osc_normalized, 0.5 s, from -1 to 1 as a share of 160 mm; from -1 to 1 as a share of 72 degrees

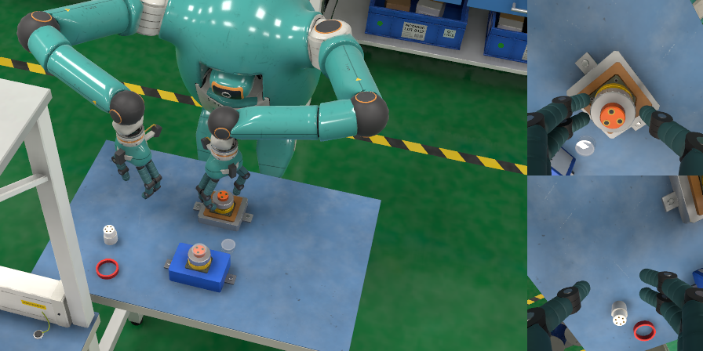R 507 -120 907, -1 1 -100, 40 92 0, 54, tips 0 -36 146, 12 35 147, -12 35 147. L 452 70 861, 1 0 -100, -74 67 -1, 54, tips 0 35 145, 12 -35 146, -12 -36 146. Base. Camera 1608 408 2263, -66 -14 -74, -25 97 4

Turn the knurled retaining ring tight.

[0.000, 0.000, 0.000, 0.000, 0.000, 0.000, 0.14, 0.000, 0.000, 0.000, 0.000, 0.000, 0.000, 0.000, 0.000, 0.000, -0.004, -0.016, -0.002, 0.000, 0.001, 0.817, 0.14, 0.000, 0.000, 0.000, 0.000, 0.000, 0.000, 0.000, 0.010, 0.000, 0.000, 0.000, 0.000]
